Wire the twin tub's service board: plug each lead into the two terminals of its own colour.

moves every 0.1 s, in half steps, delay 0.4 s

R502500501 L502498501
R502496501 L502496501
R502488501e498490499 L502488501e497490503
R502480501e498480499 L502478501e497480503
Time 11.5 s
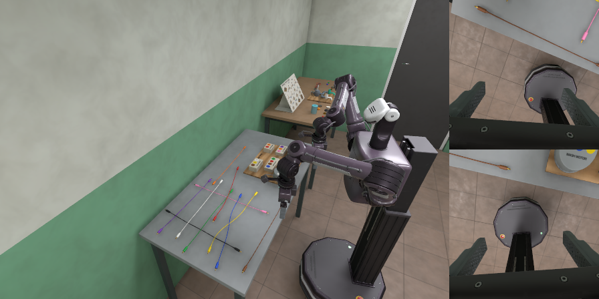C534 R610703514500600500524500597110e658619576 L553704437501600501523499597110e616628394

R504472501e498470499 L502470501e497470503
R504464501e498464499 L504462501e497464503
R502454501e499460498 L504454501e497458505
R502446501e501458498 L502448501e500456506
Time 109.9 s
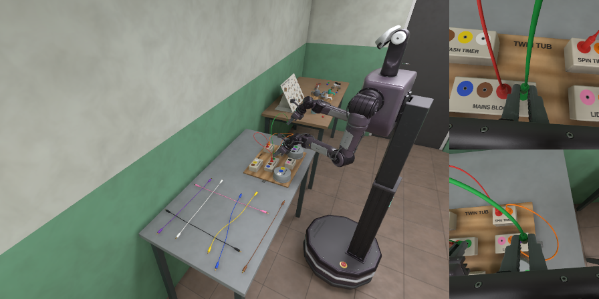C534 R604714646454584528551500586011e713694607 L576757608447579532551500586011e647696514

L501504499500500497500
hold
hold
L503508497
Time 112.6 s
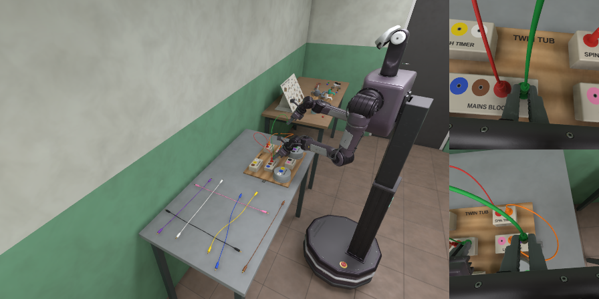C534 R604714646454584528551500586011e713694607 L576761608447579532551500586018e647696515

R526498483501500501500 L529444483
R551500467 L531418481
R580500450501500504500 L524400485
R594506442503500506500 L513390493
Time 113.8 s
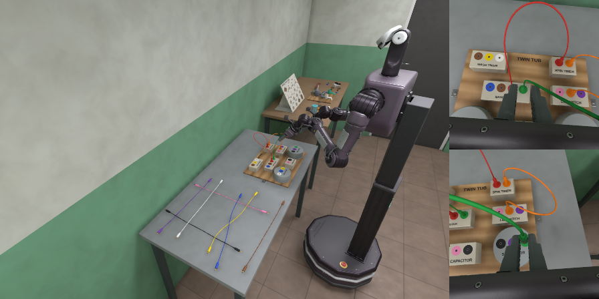C534 R625726634448580531551500586011e743692610 L581719602447579532551500586019e636695509

R503540500 L489498483
R500522500 L496500496
hold
hold
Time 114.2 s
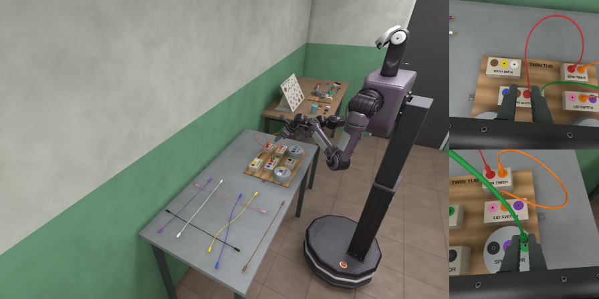C534 R622744635448579532551500586011e741693611 L572716592447579531551500586019e638696503

R503498497
hold
hold
hold
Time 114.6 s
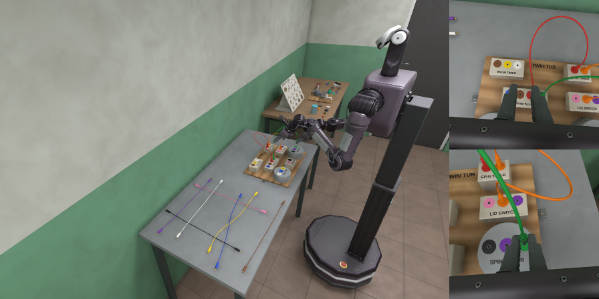C534 R622747635448579532551500586011e740693611 L572716592447579531551500586019e639696503

L503498500
hold
L503498500
hold
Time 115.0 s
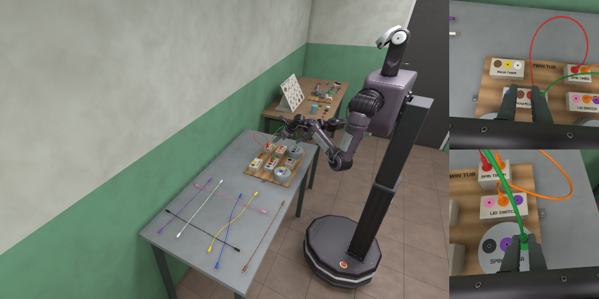C534 R622747635448579532551500586011e740693611 L572716592447579531551500586019e639696503

hold
R501498499
R501500499
R501504499
R500510497500498503500
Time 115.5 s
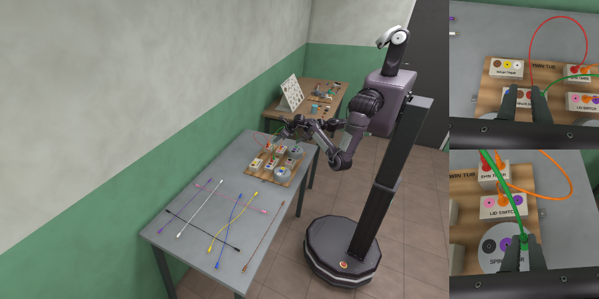C534 R622747635448579532551500586011e740693611 L572716592447579531551500586019e639696503

R501516496
R503520497
R501520499
R501518499
R501514499
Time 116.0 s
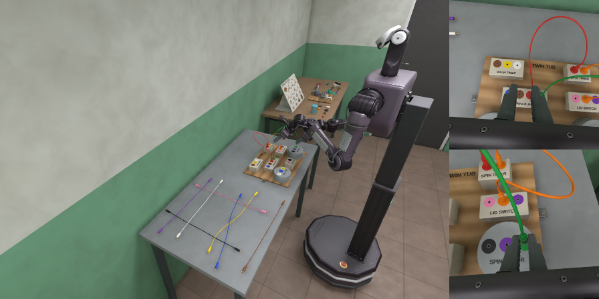C534 R622749635446578531551500586011e740693611 L572716592447579531551500586019e639696503

R501506499
hold
hold
hold
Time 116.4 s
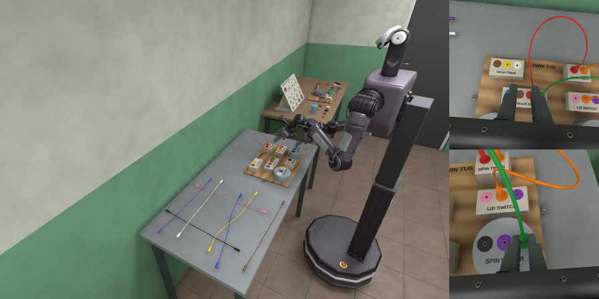C534 R622753635446578531551500586011e740693610 L572716592447579531551500586019e639696503

hold
hold
R503508497
R503512497
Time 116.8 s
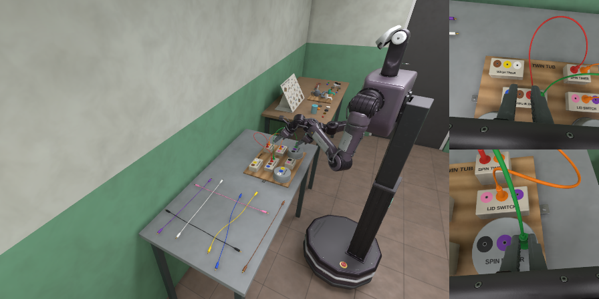C534 R622754635446578531551500586011e740693610 L572716592447579531551500586019e639696503

R503518497
R503522497499500496500
R503524497
R503526497497500494500
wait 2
